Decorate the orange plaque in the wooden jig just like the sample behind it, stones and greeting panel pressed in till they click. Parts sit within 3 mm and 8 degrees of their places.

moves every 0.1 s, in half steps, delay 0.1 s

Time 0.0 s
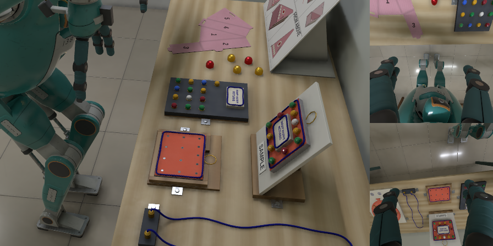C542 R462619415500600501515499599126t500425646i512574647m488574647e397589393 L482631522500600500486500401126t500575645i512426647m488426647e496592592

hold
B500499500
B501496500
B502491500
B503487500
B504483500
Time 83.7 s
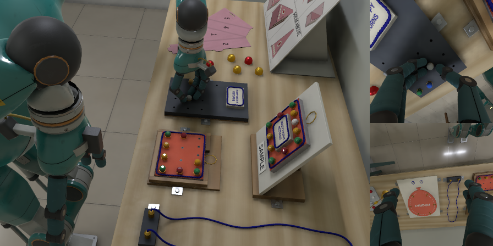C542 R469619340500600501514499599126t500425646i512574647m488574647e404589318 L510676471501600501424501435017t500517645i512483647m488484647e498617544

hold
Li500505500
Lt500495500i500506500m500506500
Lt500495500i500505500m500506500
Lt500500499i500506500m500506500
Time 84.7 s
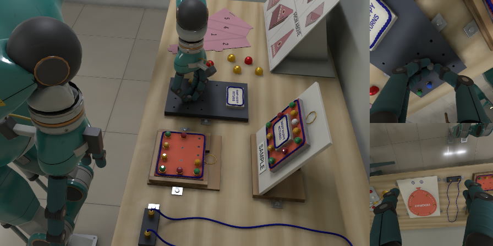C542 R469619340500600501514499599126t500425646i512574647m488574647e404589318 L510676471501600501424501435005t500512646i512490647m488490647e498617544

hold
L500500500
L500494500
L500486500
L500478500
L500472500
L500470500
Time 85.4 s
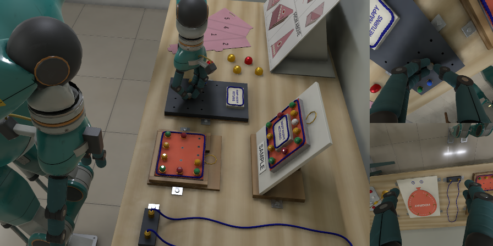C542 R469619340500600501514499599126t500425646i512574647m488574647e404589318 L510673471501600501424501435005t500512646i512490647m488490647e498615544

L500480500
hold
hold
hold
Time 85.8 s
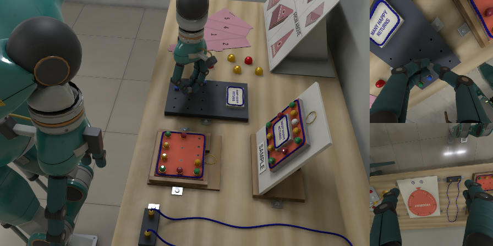C542 R469619340500600501514499599126t500425646i512574647m488574647e404589318 L510669471501600501424501435005t500512646i512490647m488490647e498613544

L503498477
L506496451
L506498423e525498426
L510500402
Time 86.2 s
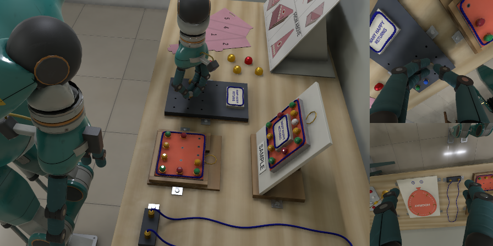C542 R469619340500600501514499599126t500425646i512574647m488574647e404589318 L511669461500600501424501435005t500512646i512490647m488490647e502613534

L511500392
L509500392
L509498394
L509500396
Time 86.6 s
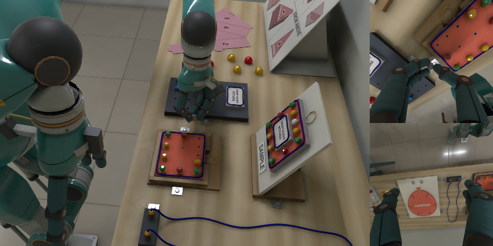C542 R469619340500600501514499599126t500425646i512574647m488574647e404589318 L513669441500600501424501435005t500512646i512490647m488490647e505614516

L509502410
L507502427
L506504451
L504508471
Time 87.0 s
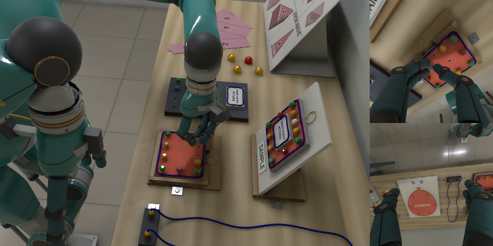C542 R469619340500600501514499599126t500425646i512574647m488574647e404589318 L515669422500600501424501435005t500512646i512490647m488490647e504614496

L502516488
L500522496
L500516500
hold
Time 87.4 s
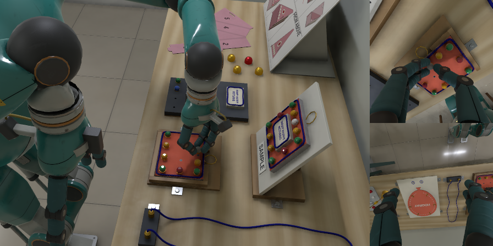C542 R469619340500600501514499599126t500425646i512574647m488574647e404589318 L515673420500600501424501435005t500512646i512490647m488490647e503616492

hold
L500502502
L502504502
L502510500
L500514500
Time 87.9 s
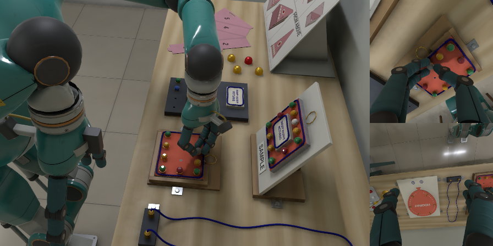C542 R469619340500600501514499599126t500425646i512574647m488574647e404589318 L515673420500600501424501435005t500512646i512490647m488490647e503616493

hold
hold
hold
Lt500499500i500501500m500501500
Lt500501500i500501500m500501500
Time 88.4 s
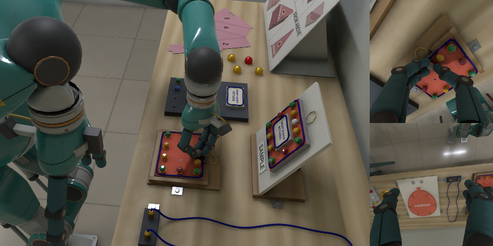C542 R469619340500600501514499599126t500425646i512574647m488574647e404589318 L515675420500600501424501435005t500512646i512490647m488490647e503617493

Lt500502500i500498500m500498500
L500502500t500503500i500497500m500497500
Lt500504500i500495500m500495500
Li500493500m500494500
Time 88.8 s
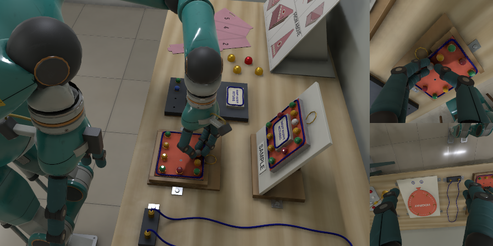C542 R469619340500600501514499599126t500425646i512574647m488574647e404589318 L515675420500600501424501435008t500514646i512489646m488489647e503617493

hold
Li500494501
Lm500499500
Li500499500
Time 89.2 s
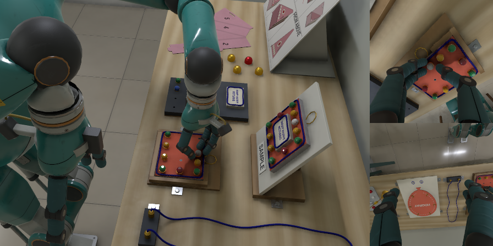C542 R469619340500600501514499599126t500425646i512574647m488574647e404589318 L515675420500600501424501435018t500518646i512482647m488483647e503617493

L500492500i500501500
L500478500
L509476507495500505500
L527486521486500516500i500501500
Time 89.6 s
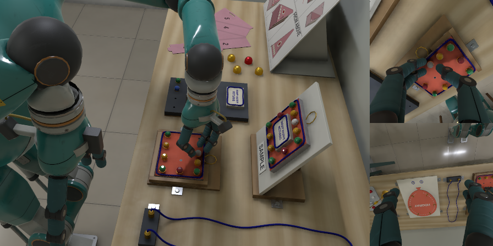C542 R469619340500600501514499599126t500425646i512574647m488574647e404589318 L515672420500600500424500436018t500518646i512483647m488483647e503616493

L529502523484500520500
L516516512491500511500
L502528502
L500540498500500500500
